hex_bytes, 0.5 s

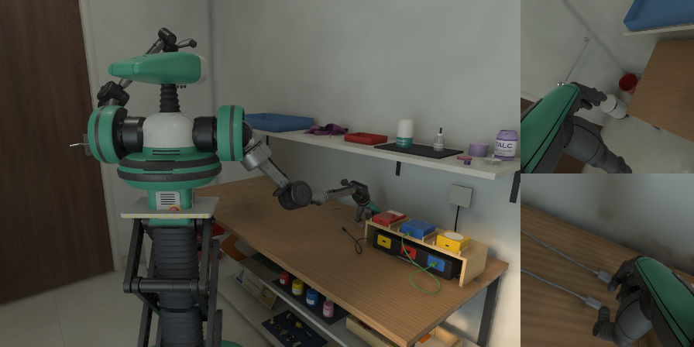R 462 606 1408, -10 98 19, 89 0 45, 14, tips 18 27 106, 17 67 108, 7 44 74, -10 40 66, -21 39 59. L -364 10 1589, 0 100 0, -2 0 -100, 96, tips 15 12 123, 21 -106 124, 4 -106 125, -13 -107 122, -28 -104 102. Base. Camera 636, 0 26 97, 100 1 0

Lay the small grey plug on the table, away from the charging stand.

81E80298A7E97E37FADBD800800800800800800800800800800800800800800800800800800800800800000800800800800800800800800800800800800800800800800800800
